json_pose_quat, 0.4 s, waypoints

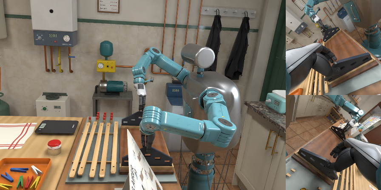R 434 41 1023, 0 5 -100, -3 100 5, 28, tips 15 26 124, 21 68 126, 4 68 125. L 432 440 997, -3 -8 -100, -13 99 -8, 28, tips 15 -25 124, 22 -68 125, 4 -69 125. Base. Camera 542 1322 1516, -8 -95 -31, -100 7 6
{"right": {"position": [0.434, 0.041, 1.023], "rotation": [0.001, -0.017, 1.000, 0.023], "gripper": 0.028, "thumb": [0.015, 0.026, 0.124], "index": [0.021, 0.068, 0.126], "middle": [0.004, 0.068, 0.125]}, "left": {"position": [0.432, 0.440, 0.997], "rotation": [0.017, 0.064, -0.997, 0.039], "gripper": 0.028, "thumb": [0.015, -0.025, 0.124], "index": [0.022, -0.068, 0.125], "middle": [0.004, -0.069, 0.125]}, "base": [0.000, 0.000, 0.000]}

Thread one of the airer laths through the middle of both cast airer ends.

{"right": {"position": [0.434, 0.041, 1.058], "thumb": [0.015, 0.025, 0.124]}, "left": {"position": [0.432, 0.440, 1.031], "thumb": [0.015, -0.024, 0.124], "middle": [0.005, -0.069, 0.125]}}
